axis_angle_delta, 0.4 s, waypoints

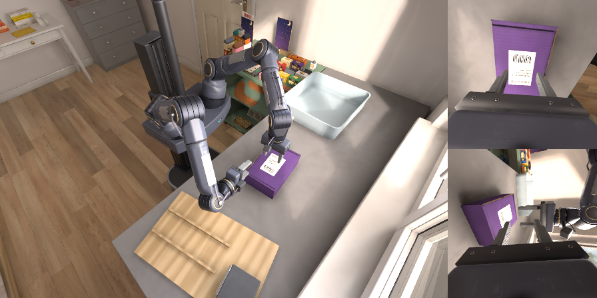R 515 -179 203, 2 97 -25, 1 25 97, 50. L 557 -34 160, 0 0 -100, -100 2 0, 60. Base. Camera 773 -610 953, -41 47 -78, 79 61 -5

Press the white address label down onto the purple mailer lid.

right position: 0.0 0.1 0.0; rotation: -0.84 -0.06 0.54 0.1
left position: -0.7 10.0 3.6; rotation: 0.22 0.39 -0.89 0.3; gripper: 7.0
base: 0.0 0.0 0.0
